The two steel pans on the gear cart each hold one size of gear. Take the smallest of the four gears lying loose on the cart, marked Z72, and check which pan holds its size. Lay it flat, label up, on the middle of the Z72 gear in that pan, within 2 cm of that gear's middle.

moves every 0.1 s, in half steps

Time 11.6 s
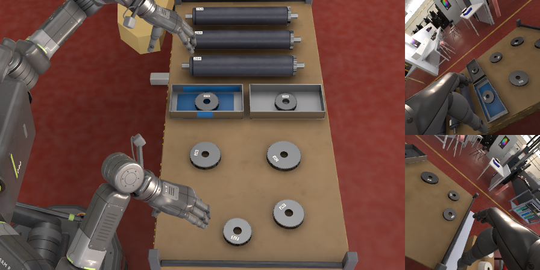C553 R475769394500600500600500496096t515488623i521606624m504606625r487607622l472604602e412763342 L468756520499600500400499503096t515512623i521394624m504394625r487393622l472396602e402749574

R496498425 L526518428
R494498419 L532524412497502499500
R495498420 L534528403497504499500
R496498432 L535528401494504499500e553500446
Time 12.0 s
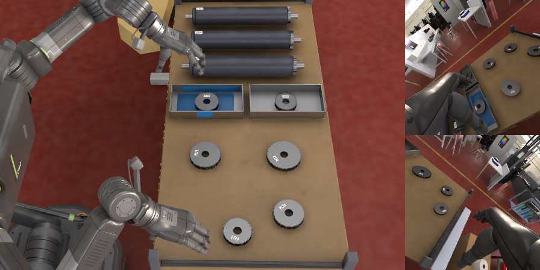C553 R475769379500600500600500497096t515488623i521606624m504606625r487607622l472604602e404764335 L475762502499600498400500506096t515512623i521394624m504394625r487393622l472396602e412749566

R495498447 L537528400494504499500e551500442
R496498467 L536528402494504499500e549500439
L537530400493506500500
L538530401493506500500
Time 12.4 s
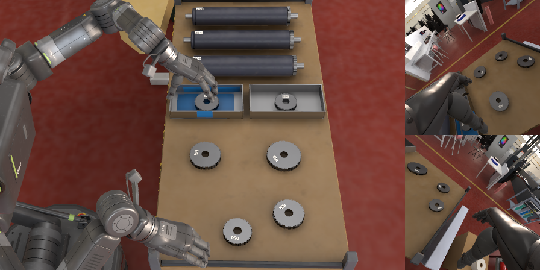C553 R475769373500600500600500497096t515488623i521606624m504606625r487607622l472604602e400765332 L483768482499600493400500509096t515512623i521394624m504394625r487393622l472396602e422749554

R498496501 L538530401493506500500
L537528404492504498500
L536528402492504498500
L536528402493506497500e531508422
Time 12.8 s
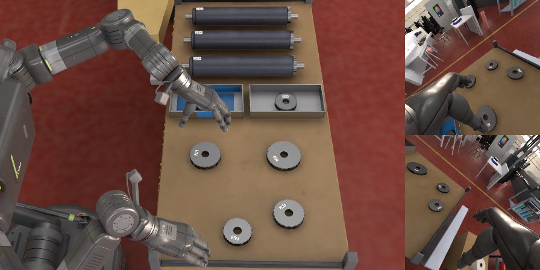C553 R475769373500600500600500496096t515488623i521606624m504606625r487607622l472604602e400765332 L491774461499599489401500512096t515512623i521394624m504394625r487393622l472396602e430752539

L536528402493506497500
L537530404492504498500
L535532405493504500500
L535536405494504499500
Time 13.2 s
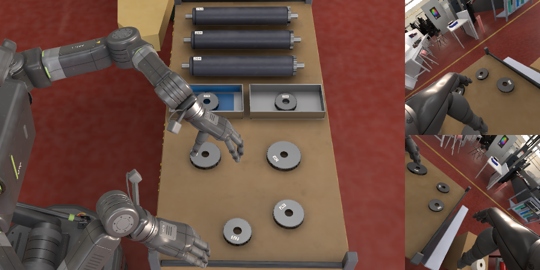C553 R475769373500600500600500496096t515488623i521606624m504606625r487607622l472604602e400765332 L498781442499599485401501516096t515512623i521394624m504394625r487393622l472396602e435754522

L535540405494504499500
L535546408493504497500e505520405
L534554411493504497500e498518405
L532560419494504499500e491512406
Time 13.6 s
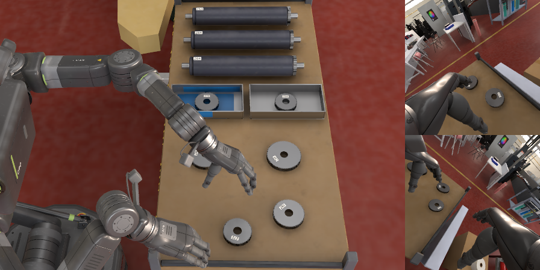C553 R475769373500600500600500496096t515488623i521606624m504606625r487607622l472604602e400765332 L506791423499598481402502519096t515512623i521394624m504394625r487393622l472396602e436758503

L529568425494504499500e488520404
L524572440
L518574456
R498498504 L511568472
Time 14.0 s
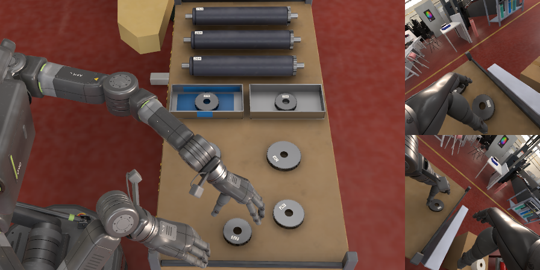C553 R475769372500600500600500496096t515488623i521606624m504606625r487607622l472604602e400764332 L510806411498598480402503520096t515512623i521394624m504394625r487393622l472396602e434763486

L506556487
L501536497
L498518501
hold
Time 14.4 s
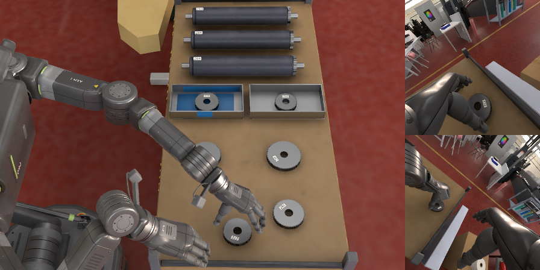C553 R475769373500600500600500496096t515488623i521606624m504606625r487607622l472604602e400765332 L511812409499598479402503520096t515512623i521394624m504394625r487393622l472396602e432768482

hold
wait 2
L496496505
R496496505 L494494506
R496494505 L494494506
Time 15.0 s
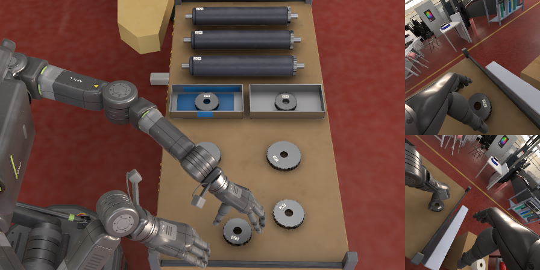C553 R475769373500600500600500496096t515488623i521606624m504606625r487607622l472604602e400765332 L511812409499598479402503520096t515512623i521394624m504394625r487393622l472396602e432768482

hold
hold
hold
L497516502
L498536504
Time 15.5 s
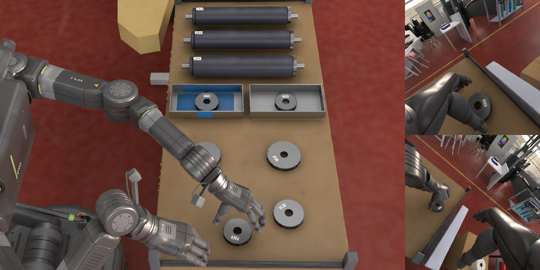C553 R474769373500600500600500496096t515488623i521606624m504606625r487607622l472604602e400764332 L511813410499598479402503520096t515512623i521394624m504394625r487393622l472396602e433768483

L498548504
L498544504
L497536502
L497528502
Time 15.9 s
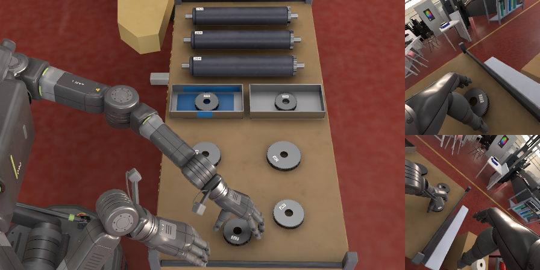C553 R475769373500600500600500496096t515488623i521606624m504606625r487607622l472604602e400764332 L511822410499598479402503520096t515512623i521394624m504394625r487393622l472396602e432773482

L497514502
hold
hold
Lt500498501i500502501m500503500r500503500l500502501
Lt500492501i500508501m500509500r500508500l500506503
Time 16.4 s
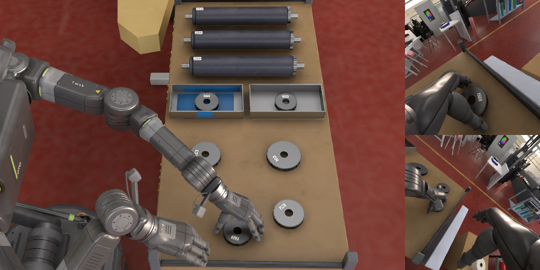C553 R474769373500600500600500496096t515488623i521606624m504606625r487607622l472604602e400764332 L511824410499598479402503520096t515511623i521396625m504395625r488395622l472397603e432774482

Lt500489501i500511501m500512500r500512500l500508504
Lt500488500i500513500m500513500r500512500
Lt500488500i500511500m500513500r500512500l500504502
Lt500498500i500501500m500501500r500506500l501506503
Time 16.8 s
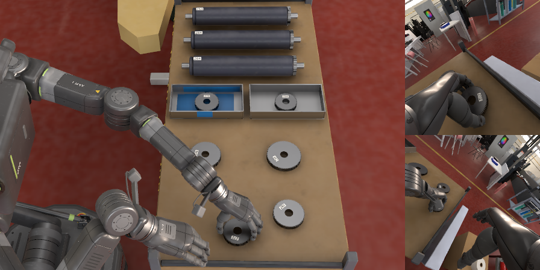C553 R474769373500600500600500496096t515488623i521606624m504606625r487607622l472604602e400764332 L511824410499598479402503520074t516498624i521410625m504408625r488410622l472404607e432774482

Lt500486500i500506500m500503500r500505500l501508503
Lt501474499i500512500m500506500
L497496502t501465497i499517500m500510500l500503501
L497480502i499516500r500505500
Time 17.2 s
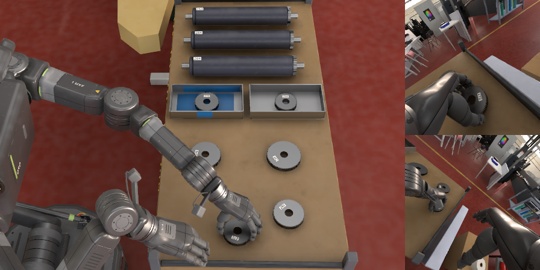C553 R474769373500600500600500496096t515488623i521606624m504606625r487607622l472604602e400764332 L511824410499598480402503520071t516495625i521410625m504408625r487412622l473412609e432774482

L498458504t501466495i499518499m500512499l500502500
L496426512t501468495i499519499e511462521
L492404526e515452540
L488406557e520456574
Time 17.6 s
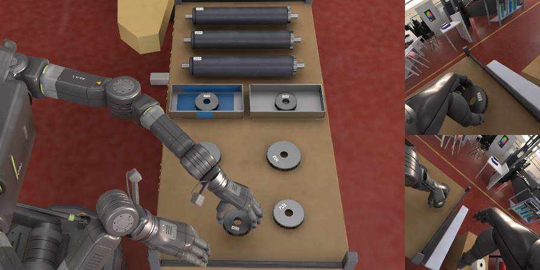C553 R475769373500600500600500496096t515488623i521606624m504606625r487607622l472604602e400764332 L510811413499598479402503520071t516495624i521410625m504408625r487412622l473414609e434768487

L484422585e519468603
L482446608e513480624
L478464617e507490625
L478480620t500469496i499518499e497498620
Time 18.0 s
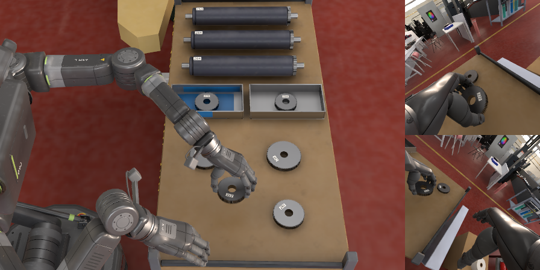C553 R475769373500600500600500497096t515488623i521606624m504606625r487607622l472604602e400765332 L507802433499598479402504520071t516495624i521410625m504408625r487413622l473414609e437764510

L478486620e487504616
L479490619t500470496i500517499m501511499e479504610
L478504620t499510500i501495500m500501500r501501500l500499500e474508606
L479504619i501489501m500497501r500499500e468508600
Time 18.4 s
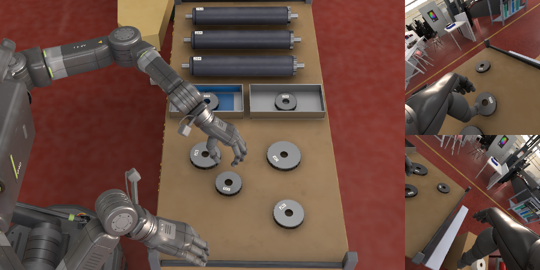C553 R474769373500600500600500496096t515488623i521606624m504606625r487607622l472604602e400764332 L503801457500598479402504520043t515477623i521422625m504417625r488416622l473413609e433764533

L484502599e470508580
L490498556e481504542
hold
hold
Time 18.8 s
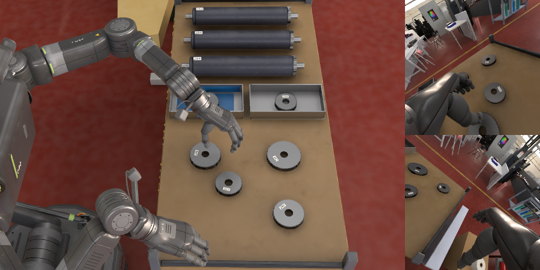C553 R474769373500600500600500496096t515488623i521606624m504606625r487607622l472604602e400765332 L501801467499598479402503520060t515491624i521416626m504416625r487415622l473413609e429765544

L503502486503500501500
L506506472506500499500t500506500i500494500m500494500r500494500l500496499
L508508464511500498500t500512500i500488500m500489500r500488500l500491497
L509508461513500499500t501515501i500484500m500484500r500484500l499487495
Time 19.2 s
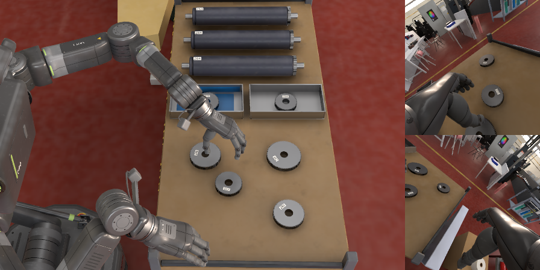C553 R475769373500600500600500496096t515488623i521606624m504606625r487607622l472604602e400765332 L503803462499599484402502520076t514499624i521407626m504408625r487407622l473406607e431765539

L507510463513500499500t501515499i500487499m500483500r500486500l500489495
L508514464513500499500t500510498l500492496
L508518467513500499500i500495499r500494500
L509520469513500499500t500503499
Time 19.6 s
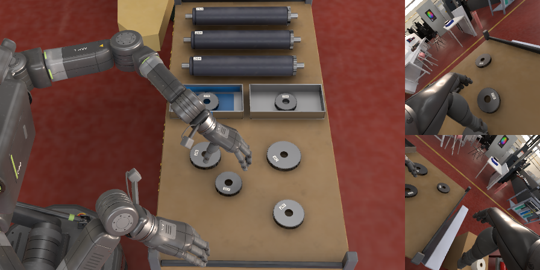C553 R475769373500600500600500496096t515488623i521606624m504606625r487607622l472604602e400765332 L505806454500600494402501520096t515511623i521396625m504394625r487394622l472396603e434764529

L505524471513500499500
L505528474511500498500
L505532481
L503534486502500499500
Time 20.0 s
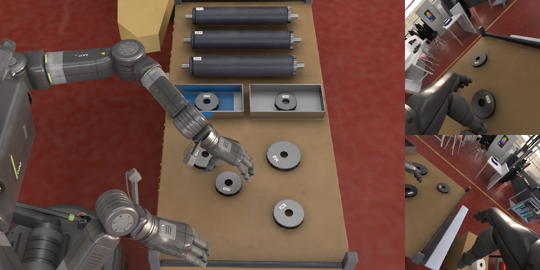C553 R474769373500600500600500496096t515488623i521606624m504606625r487607622l472604602e400765332 L506813450500600500402500521096t515513623i521394624m504393625r487393622l472396603e436766521

L502536492e502512485
L498536497
L498536501500500500500
L498536501
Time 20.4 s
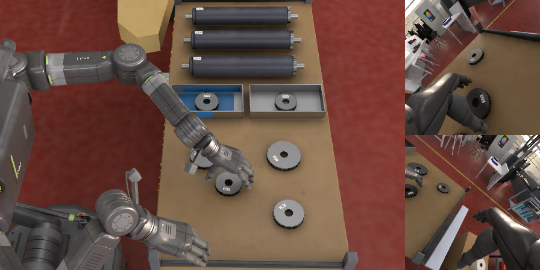C553 R474769373500600500600500496096t515488623i521606624m504606625r487607622l472604602e400765332 L507820449500600500402500521096t515513623i521394624m504393625r487393622l472396603e436768519

L498530501
L498524501
L497512502
hold
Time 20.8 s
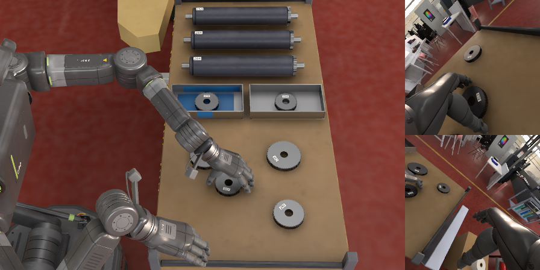C553 R475769373500600500600500496096t515488623i521606624m504606625r487607622l472604602e400765332 L507825448500600500402500521096t515513623i521394624m504393625r487393622l472396603e436771519

hold
L499498503
Lm500501500
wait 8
Lm499501500
hold
hold
hold
hold
Lm500500501
hold
hold
Lm501500500
hold
hold
hold
hold
Lm500499500
hold
hold
hold
hold
Lm501500499
hold
hold
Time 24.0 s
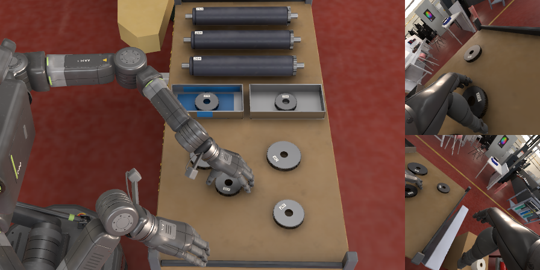C553 R475769373500600500600500496096t515488623i521606624m504606625r487607622l472604602e400765332 L507825449500600500402500521096t515513623i521394624m505394625r487393622l472396603e436771519

Lt500491501i500507501m500503500r500503500l500502501
Lt500486502i500512502m499509501r500508500l500506503
Lt500483501i500515501m499514501r500511500l500508504
Lt500486500i500512500m499513500r500511500
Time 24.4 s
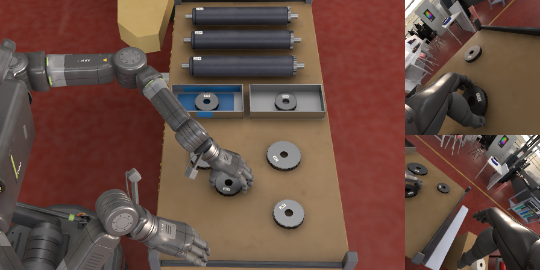C553 R474769373500600500600500496096t515488623i521606624m504606625r487607622l472604602e400765332 L507825448500600500402500521078t515499624i521408626m504403625r487403622l472403606e436771519

Lt499500500i500510499m500512500r500511500l500505503
Lt499499500i500499500m500506500r500508500l500507503
Lt500486500i499505500m500500501
Lt502470498i499509500m500501500
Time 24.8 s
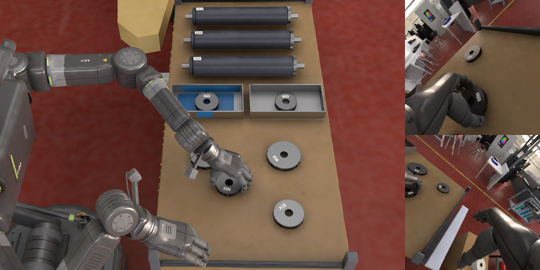C553 R474769373500600500600500496096t515488623i521606624m504606625r487607622l472604602e400765332 L507825448500600500402500521072t515497624i521411625m504408625r487411622l472410609e436771519

L497496502t502463496i499516500m500505500
L499482503m500507500r500505500
L499460503t501466495i499520499m501510499l500502500
L499430510t501468495m501511499r501506500
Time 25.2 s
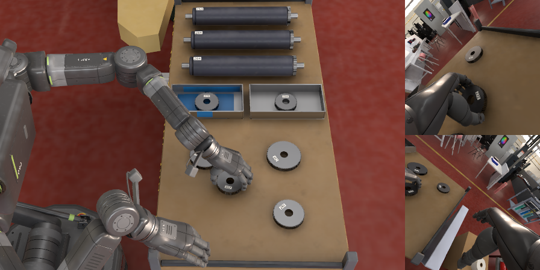C553 R475769373500600500600500496096t515488623i521606624m504606625r487607622l472604602e400765332 L507821449500600500402500521070t516493625i521410625m504407625r487410622l473412609e436770519

L494410520
L487406551e494454544
L483418579e485460571
L481442601e478474586
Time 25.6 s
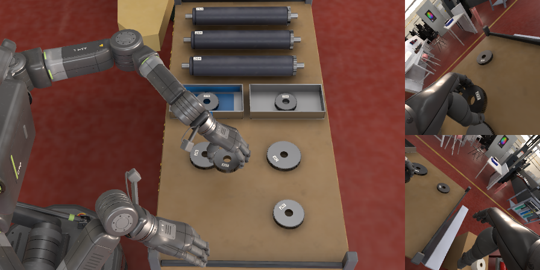C553 R474769373500600500600500496096t515488623i521606624m504606625r487607622l472604602e400764332 L504805460500600500402500521070t516494625i521410625m504407625r487411622l472413609e435762528

L478464608e470488592
L477480611e466496589
L478484612t499468495e459500589
L477490615e453504588
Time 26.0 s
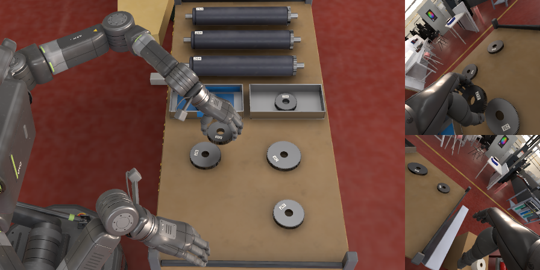C553 R475769373500600500600500496096t515488623i521606624m504606625r487607622l472604602e400765332 L500802482500600500402500521070t516494625i521410625m504407625r487411622l472413609e428761547

L477490615e448504584
L476494614e446504576
L475496615e440504575
L476498614t500469495i499518499e443506564
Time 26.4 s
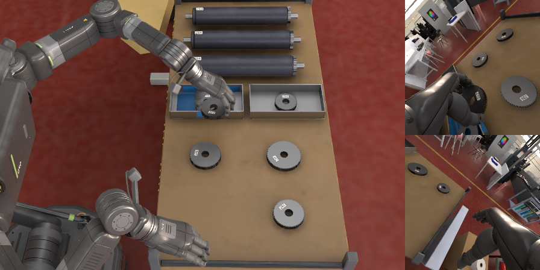C553 R475769373500600500600500496096t515488623i521606624m504606625r487607622l472604602e400764332 L496802505500600500402500521070t515494625i521410625m504407625r487411622l472413609e416762563

L479502610e441508560
L481508599e444508551
L481516583e455510537
L485522556t500470496i499517499m501509499e468510524
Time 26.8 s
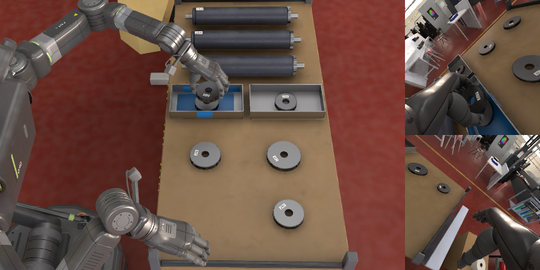C553 R475769373500600500600500497096t515488623i521606624m504606625r487607622l472604602e400765332 L492805524500600499402500521071t515494624i521410625m504407625r487411622l472413609e405764574

L492524536t500471497i499516500r501505500
L495518515t501472497m500508500
L498502504502500499500t501473497
hold
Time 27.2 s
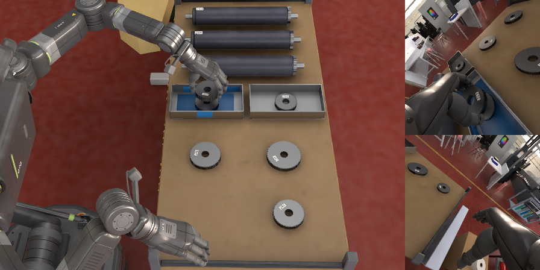C553 R475769373500600500600500496096t515488623i521606624m504606625r487607622l472604602e400765332 L491809527500600500402500521071t515494624i521410625m503407625r487411622l472413609e402765576

L497494499t501471497
Li499517499
L497502499
L497518499t500470496m501509499
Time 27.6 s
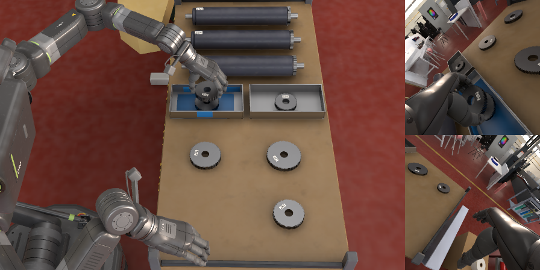C553 R475769373500600500600500496096t515488623i521606624m504606625r487607622l472604602e400765332 L491810527500600500402500521071t515495624i521411625m503408626r487411622l472413609e402766576

L496530500t500469496
L497532502
L497526499
L497522499
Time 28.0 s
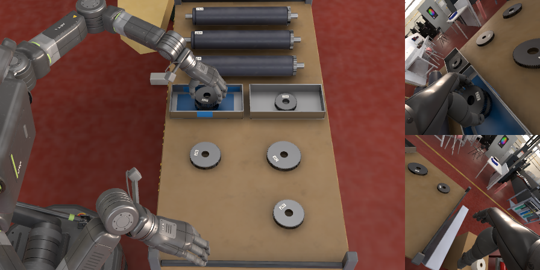C553 R475769373500600500600500496096t515488623i521606624m504606625r487607622l472604602e400765332 L491817527500600500402500521071t515495624i521411625m504408625r487411622l472413609e402768576

L499516498
L497514499
L499506498
L497500499
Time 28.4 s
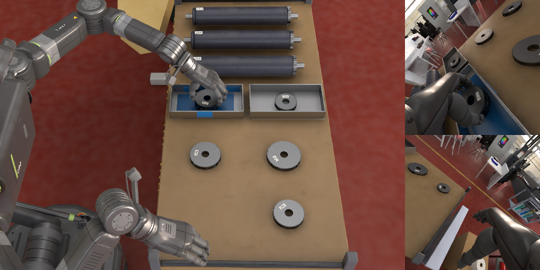C553 R474769373500600500600500496096t515488623i521606624m504606625r487607622l472604602e400765332 L491820527500600500402500521071t515495624i521411625m504408625r487411622l472413609e402769576

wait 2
L497504499t500485499i499508500m500504500r501502500
Lt500499500i500500501m500500501r500500501
Lt500501500i500499500m500499500r500499500l500499500
L498502501t500501500i500499500m500498500r500498500
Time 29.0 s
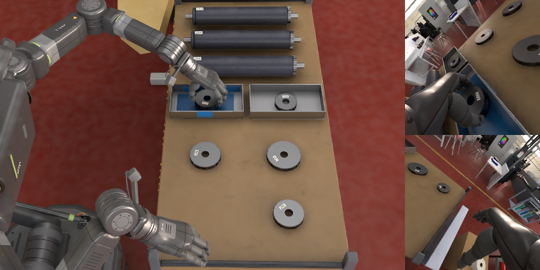C553 R474769373500600500600500496096t515488623i521606624m504606625r487607622l472604602e400765332 L491820527500600500402500521074t515497624i521409626m504406626r487410622l472412609e402770576

Lt500501500i500498499m500498499r500498500l500497500
Lt500502500i500497500m500497500r500497500l500497499
Lt500510500i500492500m500492500r500492500l500490496
Lt500512499i500491500m500491500r500491499l500489496
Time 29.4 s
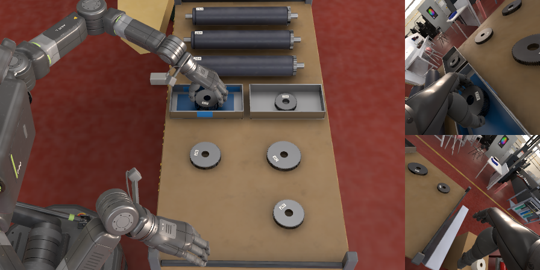C553 R475769373500600500600500496096t515488623i521606624m504606625r487607622l472604602e400765332 L491820527500600500402500521082t515501624i522405625m504402625r487406622l472407608e402770576

Lt500508500m500495500
Lt500502500m501500500
L497486499
L497468499m500502500
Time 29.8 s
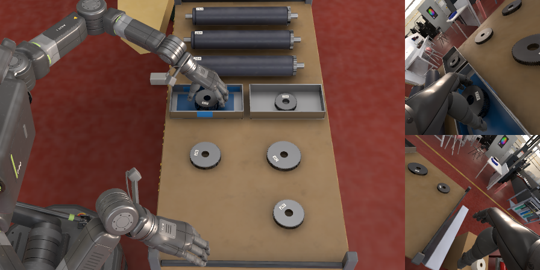C553 R475769373500600500600500496096t515488623i521606624m504606625r487607622l472604602e400765332 L491820527500600500402500521095t515508624i522398625m504398625r487399621l472401605e402769576

L497442499
L497422499e502470499
L490406495
L478400490
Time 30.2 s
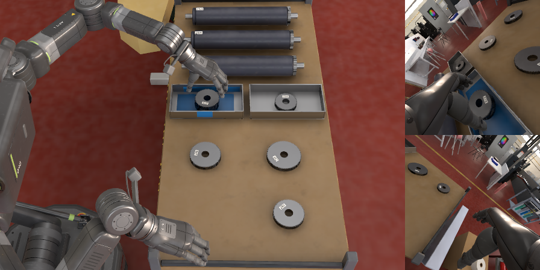C553 R475769373500600500600500496096t515488623i521606624m504606625r487607622l472604602e400764332 L491806527500600500402500521094t515508624i522398625m504399625r487399621l472401605e402764576

L464406484
L457418480
L457432480
L461446482
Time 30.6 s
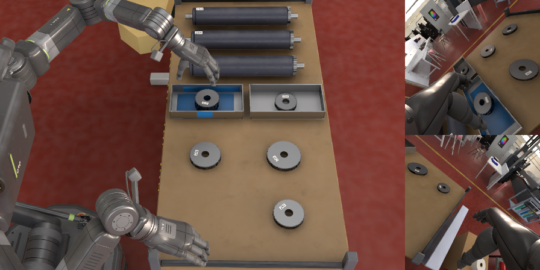C553 R474769373500600500600500496096t515488623i521606624m504606625r487607622l472604602e400764332 L483790523500600500402500521094t515508624i522398625m504399625r487399621l472401605e400760577

L472464489
L487482494
hold
hold
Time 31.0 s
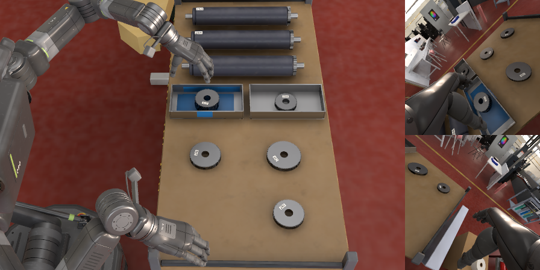C553 R474769373500600500600500496096t515488623i521606624m504606625r487607622l472604602e400764332 L480785521500600500402500521094t515508624i522398625m504399625r487399621l472401605e399758577

hold
hold
hold
hold
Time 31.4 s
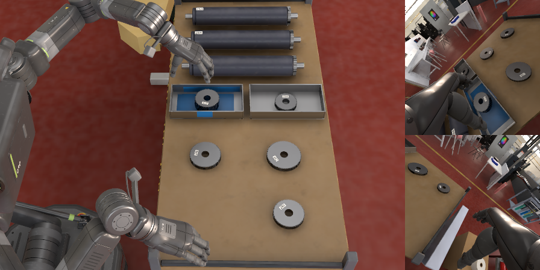C553 R474769373500600500600500496096t515488623i521606624m504606625r487607622l472604602e400764332 L480785521500600500402500521094t515508624i522398625m504399625r487399621l472401605e399758577

L499498498
hold
hold
